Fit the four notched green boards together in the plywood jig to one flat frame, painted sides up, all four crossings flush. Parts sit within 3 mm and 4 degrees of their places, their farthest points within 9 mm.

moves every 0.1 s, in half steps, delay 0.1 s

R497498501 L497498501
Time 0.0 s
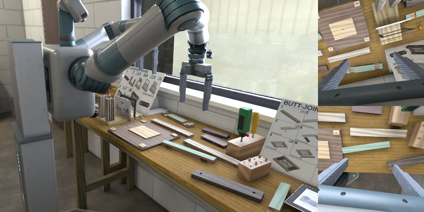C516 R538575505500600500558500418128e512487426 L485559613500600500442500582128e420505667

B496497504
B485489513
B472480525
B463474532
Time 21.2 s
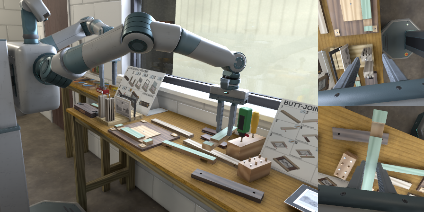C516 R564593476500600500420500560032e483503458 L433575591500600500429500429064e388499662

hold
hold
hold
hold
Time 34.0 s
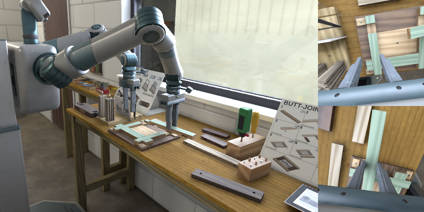C516 R516616547500600499432500427032e490496485 L462602584501600501566500425051e406508643

R423496615502510501500e514492600 L476426607
R423498615502510501500e519512586 L472442619
R428508608502508501500e523530579 L464452620
R434520596503506500500e528546570 L452458619
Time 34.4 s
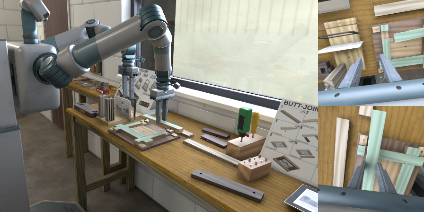C516 R505616564500600499428499431032e492494497 L459593600501600500566500425051e398503653

R452532569e526548556 L440460615
R469536542503504500500e519540541 L431460611
R483528520e511528528 L422462606
Re507516515 L415462601
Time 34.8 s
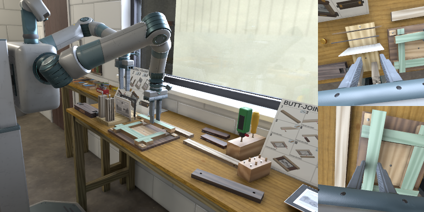C516 R498621575500600500426500432032e495500507 L450586619501600500566500425051e384500667

R496504502500500500500 L410462598
R497498500 L407462593
L411464583
L418468574e406492543
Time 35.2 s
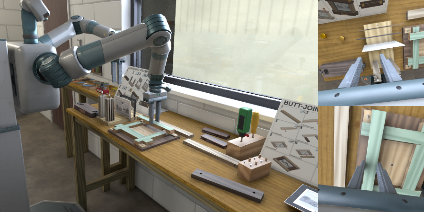C516 R497622576500600500426500433032e496502508 L436580635501600500566499425051e367497679

L430474561500500503500
L442478549
L461486529
L479492515
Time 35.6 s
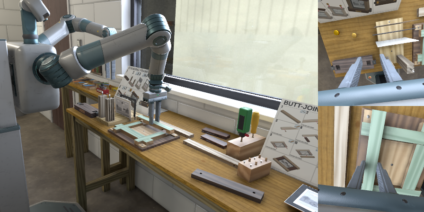C516 R497622576500600500426500433032e496502508 L424576645500600500566500425051e350496686

hold
hold
hold
hold
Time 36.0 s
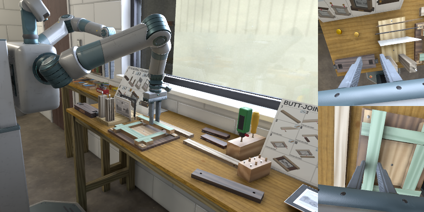C516 R497622576500600500426500433032e496502509 L424575646500600500566500425051e349496686

hold
R498498499
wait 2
R497508498498502499500
R495518496
R495524496
R496522499
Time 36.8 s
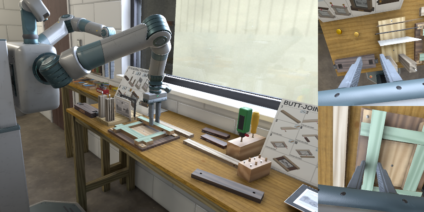C516 R497624575500600500426500433032e496502509 L423575646500600500566500425051e350496686

R498522499
R498524499
R498528499 L497500500
R498532499
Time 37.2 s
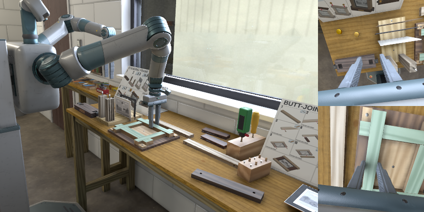C516 R497628575500600500425500433032e497504511 L423575646500600500566500425051e350496686

R500534497
R497540498
R497542498
hold
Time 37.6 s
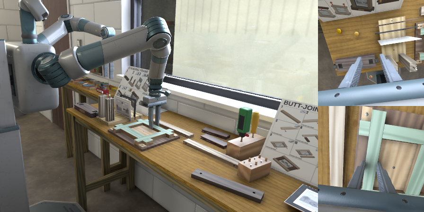C516 R497628575500600500425500433032e497505512 L423575645500600500566500425051e350496686

hold
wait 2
R498524496
R498506496
R498502499
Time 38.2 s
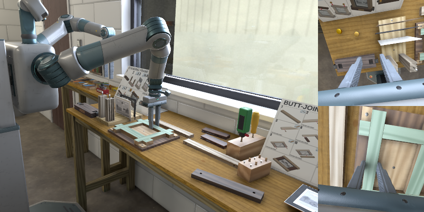C516 R497628575500600500425500433032e497505512 L423576646500600500566500425051e350496686

R498500499499500502519
hold
hold
hold
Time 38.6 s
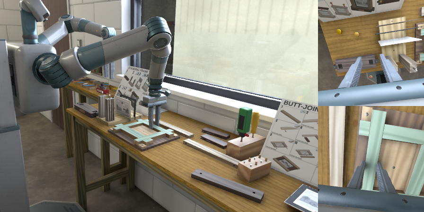C516 R497628575500600499425500433032e497504512 L423575646500600500566500425051e349496686

hold
hold
R496494499
R497470498
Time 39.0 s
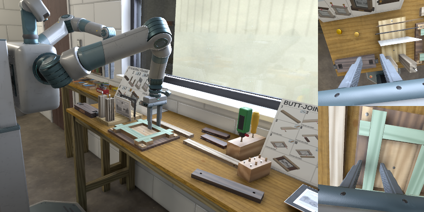C516 R497628575500600499425499433051e497504512 L423575646500600500566500425051e349496686

R494442498500500500519
R486414492
R475402484
R468412479501500498500
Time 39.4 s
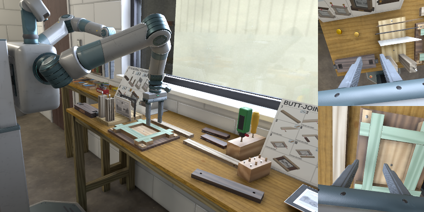C516 R497621575500600499425499433070e495500509 L423575646500600500566500425051e349496686

R465432479e484470458
R473460485e492486474
Re498498489
hold
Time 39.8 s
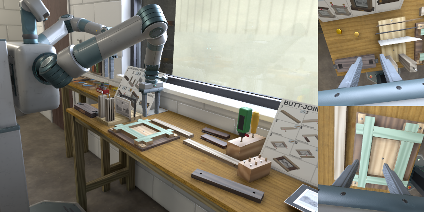C516 R492609572501600500425501433070e492494501 L423575646500600500566500425051e349496686

hold
hold
hold
hold
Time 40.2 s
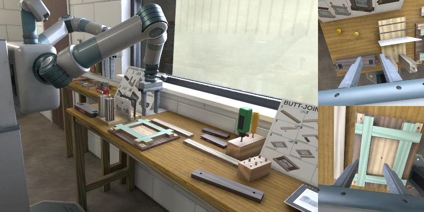C516 R491608572500600500425500433070e492494501 L423575646500600500566500425051e349496686

hold
hold
hold
hold
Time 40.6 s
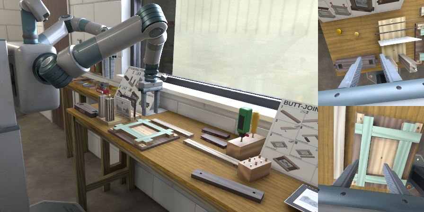C516 R491608572500600500425500433070e492494501 L423575646500600500566500425051e349496686

hold
hold
hold
hold
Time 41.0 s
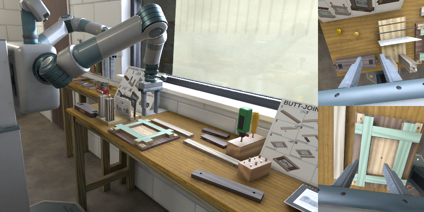C516 R491608572500600500425500433070e492494501 L423575646500600500566500425051e349496686

done
